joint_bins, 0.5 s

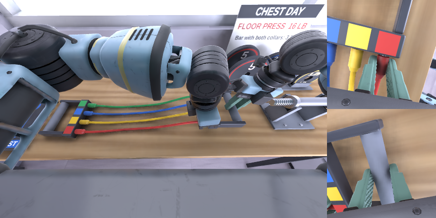R joints 135 64 -98 122 100 -79 58, 441 -256 54, 1 19 -98, -1 -98 -19, 26. L joints 128 1 -90 103 90 -74 13, 382 -135 54, 1 -26 -96, -100 -2 -1, 16. Torso joints 301. Base. Head 0 57. Camera 216 0 388, 54 0 -84, 0 -100 0

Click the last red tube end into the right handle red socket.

127 129 129 128 127 129 126 3 127 128 129 127 129 127 126 0 128 128 128 128 128 128
